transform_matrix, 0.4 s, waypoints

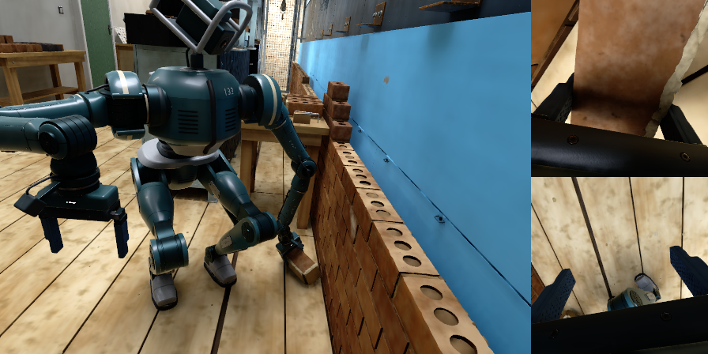R 402 -343 616, 0 0 -100, -54 -84 0, 110. L 56 454 68, 1 45 -90, -2 -90 -45, 81. Base. Camera 946 -329 979, -77 50 -40, 52 85 7
right matrix: 0.841 -0.541 -0.004 0.402 -0.541 -0.841 -0.001 -0.343 -0.003 0.004 -1.000 0.616; gripper: 0.110
left matrix: 1.000 -0.016 0.012 0.056 -0.019 -0.895 0.445 0.454 0.004 -0.445 -0.895 0.068; gripper: 0.081
base: 0.000 0.000 0.000

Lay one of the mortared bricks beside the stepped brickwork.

right matrix: 0.841 -0.541 -0.004 0.402 -0.541 -0.841 -0.001 -0.343 -0.003 0.003 -1.000 0.616
left matrix: 1.000 -0.020 0.021 0.061 -0.028 -0.863 0.505 0.443 0.008 -0.505 -0.863 0.068; gripper: 0.094
